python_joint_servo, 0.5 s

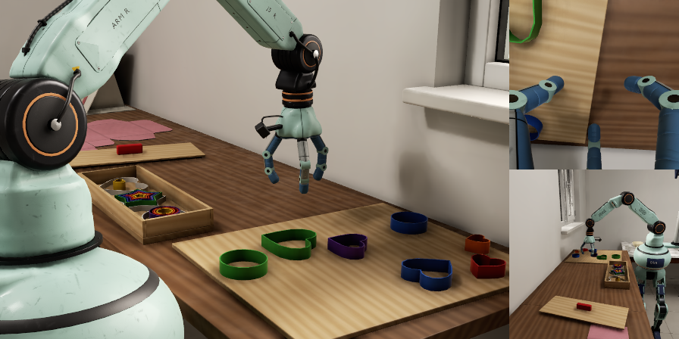R joints 74 43 84 8 49 -54, 146 -571 935, 0 -4 -100, 91 -42 2, 84, tips 0 -50 147, 43 25 146, -43 25 146. Torso joints 291. Base. Camera -955 249 1325, 81 -53 -26, -54 -84 0
arm.servo_j([1.293, 0.757, 1.461, 0.138, 0.858, -0.939])
arm.gripper.move(0.084)
arm.move_thumb(0.000, -0.050, 0.147)
arm.move_index(0.043, 0.025, 0.146)
arm.move_middle(-0.043, 0.025, 0.146)
torso.move(0.291)
base.move(0.000, 0.000, 0.000)

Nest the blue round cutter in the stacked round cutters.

arm.servo_j([1.483, 0.980, 1.063, 0.133, 1.026, -1.062])
arm.move_middle(-0.044, 0.025, 0.146)
